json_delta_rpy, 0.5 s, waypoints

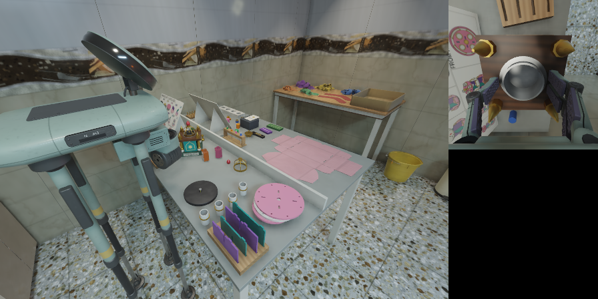R 307 628 148, 0 0 -100, -100 1 0, 86. Base. Camera -2 -792 663, 51 70 -51, 79 -61 -4

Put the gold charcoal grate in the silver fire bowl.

{"arm": {"position": {"x": 36.2, "y": -36.2, "z": 53.6}, "rotation": {"roll": 1.5, "pitch": -0.9, "yaw": 13.6}, "grip": 0.38}, "base": {"forward": 0.0, "left": 0.1, "turn_left": 0.0}}
